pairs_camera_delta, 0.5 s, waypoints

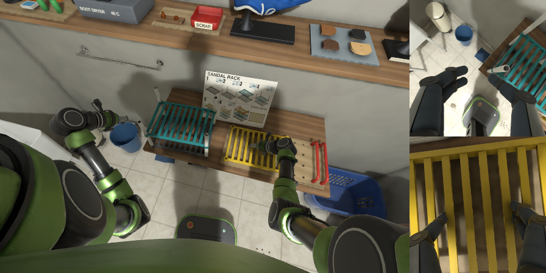R 327 71 1038, 9 15 98, 97 22 -12, 104, tips 0 -60 145, 12 62 146, -12 60 146. L -384 -53 762, -17 6 98, 92 -34 18, 36, tips 0 27 145, 12 -26 146, -12 -26 146. Base. Camera 984, 0 -49 -87

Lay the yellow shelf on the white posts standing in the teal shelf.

R: position x=+0 y=-42 z=-74 rotation rx=-0.1 ry=+0.0 rz=+0.0 grip=-15 thumb thumb_x=+0 thumb_y=+34 thumb_z=+0 index index_x=+0 index_y=-30 index_z=+1 middle middle_x=+0 middle_y=-27 middle_z=+1 | L: position x=+0 y=+0 z=+0 grip=+1 thumb thumb_x=+0 thumb_y=+0 thumb_z=+0 index index_x=+0 index_y=+0 index_z=+0 middle middle_x=+0 middle_y=+0 middle_z=+0 | base forward=+0 left=+0 turn_left=+0.0
